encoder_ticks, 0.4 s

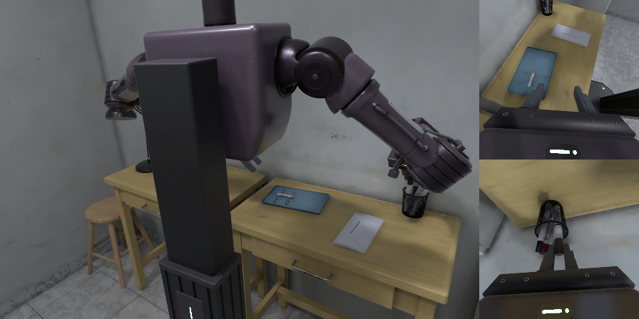R joints 11 48 -18 91 -38 -46 79, 578 -384 146, 56 -14 -82, 24 97 0, 17. L joints 35 69 -63 118 -43 1 -136, 386 119 192, 13 -65 -75, -98 -18 0, 60. Torso joints 827. Base. Camera -581 -426 656, 79 50 -37, 51 -86 -7
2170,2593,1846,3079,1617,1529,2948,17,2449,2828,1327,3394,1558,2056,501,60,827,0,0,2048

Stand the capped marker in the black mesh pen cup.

2168,2588,1832,3065,1645,1537,2931,0,2448,2828,1327,3394,1558,2056,501,60,827,0,0,2048
